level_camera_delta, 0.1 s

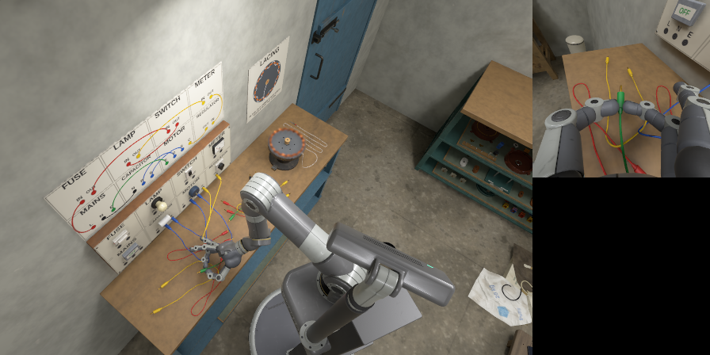R -147 1461 451, -79 51 -34, -43 -6 90, 5, tips 0 -16 159, 30 95 176, 0 12 161, -30 137 144. Base. Camera 2381, 6 85 53, 100 -7 0

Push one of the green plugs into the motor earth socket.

R496500488498493501495t500517489i500500500m500474482r500488513 B500500500
